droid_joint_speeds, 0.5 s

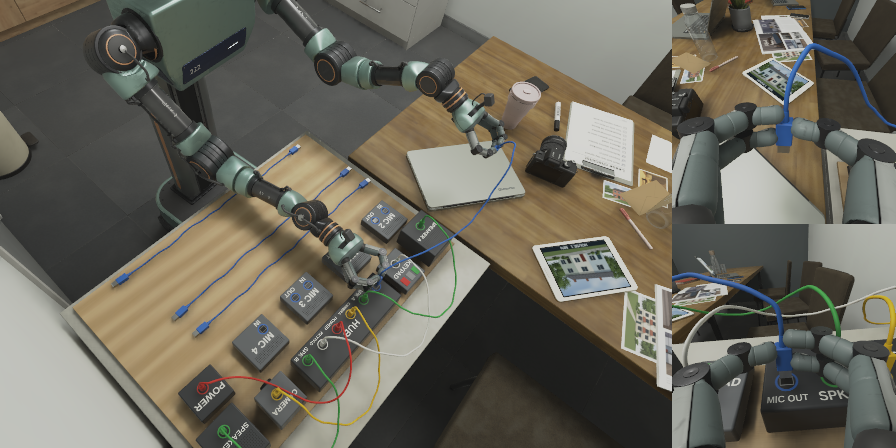R joints 34 -8 64 -46 -16 130, 821 -190 94, 99 -11 -9, -11 -99 -2, 7, tips 0 -14 129, 12 7 130, -12 13 129. L joints 60 -3 58 -3 -54 92, 869 215 236, 90 0 -44, 0 -100 0, 7, tips 0 14 129, 12 -8 130, -12 -12 130. Torso joints 555. Base. Camera 935 -638 1006, -27 47 -84, 80 60 8

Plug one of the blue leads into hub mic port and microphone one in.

[-0.01, 0.01, -0.05, -0.13, 0.07, 0.15, 1.00, 0.000, 0.002, -0.002, 0.000, -0.002, -0.002, 0.000, -0.004, -0.002, 0.00, 0.00, 0.00, 0.00, 0.00, 0.00, 1.00, 0.000, 0.000, 0.000, 0.000, 0.000, 0.000, 0.000, 0.000, 0.000, 0.000, 0.000, 0.000, 0.000]
